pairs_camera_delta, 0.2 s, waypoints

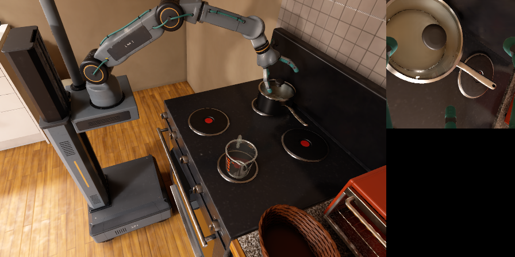R 369 -225 1036, 56 63 53, 28 46 -84, 141, tips 0 -79 147, 68 40 147, -67 39 146. Camera 1656, 0 -72 -69

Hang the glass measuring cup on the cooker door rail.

position x=-29 y=+29 z=-37 rotation rx=+3.0 ry=+8.9 rz=+6.6 grip=-1 thumb thumb_x=+0 thumb_y=+1 thumb_z=+0 index index_x=+0 index_y=+0 index_z=+0 middle middle_x=+0 middle_y=+0 middle_z=+0
